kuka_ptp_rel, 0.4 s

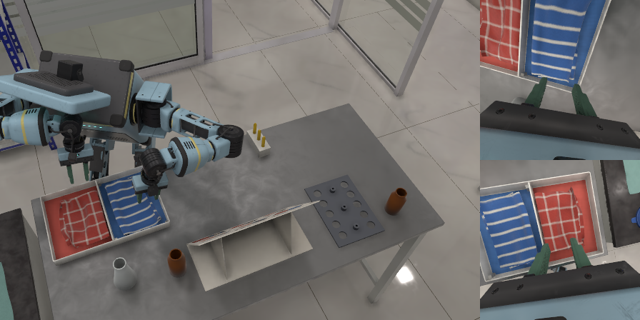R joints 147 7 -86 115 94 -90 75, 385 48 1021, 38 4 -92, 51 -84 18, 40. L joints 135 71 -82 122 111 -95 -95, 410 299 996, 2 -20 -98, -51 84 -18, 50. Torso joints 347. Base. Camera 1259 689 2361, -62 -5 -79, -13 99 4

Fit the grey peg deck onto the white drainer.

R: PTP_REL {A1 0.09, A2 -0.49, A3 -0.01, A4 -0.36, A5 0.06, A6 -0.09, A7 0.08}
L: PTP_REL {A1 -0.06, A2 0.45, A3 0.05, A4 0.06, A5 0.05, A6 0.01, A7 -0.38}
SET_base({forward -0.4, left 4.6, turn_left 0.78})
